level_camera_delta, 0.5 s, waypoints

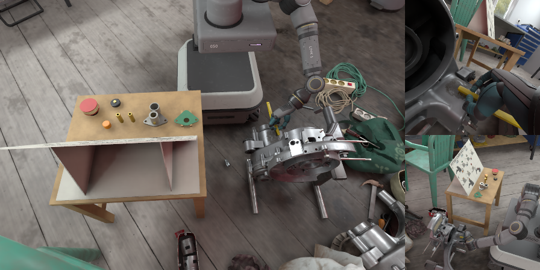R 282 799 459, -11 88 -46, -97 -19 -13, 1, tips 16 29 90, 16 47 92, 6 38 52. Base. Camera 1099, -1 88 48, 100 1 0

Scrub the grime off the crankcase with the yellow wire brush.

R500501493500500500499t501523484i505478480m500500500 B500500500
